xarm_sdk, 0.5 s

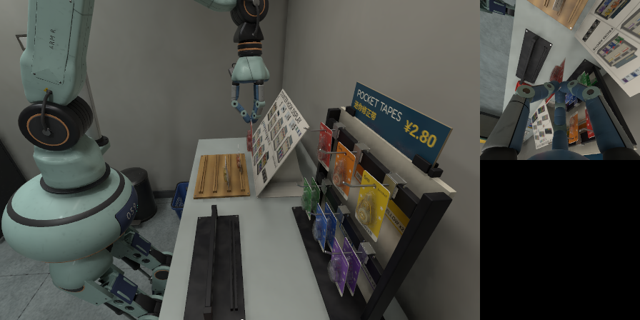R 458 18 301, 1 -20 -98, 100 -2 1, 0, tips 0 -9 146, 6 4 145, -5 3 146. Base. Camera 400 -563 530, 3 85 -53, 100 -5 -2
arm.set_servo_cartesian([457.7, 18.2, 301.2, 179.3, 11.6, 88.9])
arm.set_gripper_position(0)
arm.move_thumb(0.0, -8.9, 145.7)
arm.move_index(5.5, 3.5, 145.3)
arm.move_middle(-5.4, 3.5, 145.7)
base.move(0.0, 0.0, 0.0)

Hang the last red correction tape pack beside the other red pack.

arm.set_servo_cartesian([514.4, -56.4, 312.8, 179.9, 12.3, 88.6])
arm.set_gripper_position(26)
arm.move_thumb(0.0, 3.9, 138.7)
arm.move_index(-11.3, -7.1, 133.0)
arm.move_middle(10.7, -6.2, 133.6)
base.move(0.0, -0.2, 0.0)
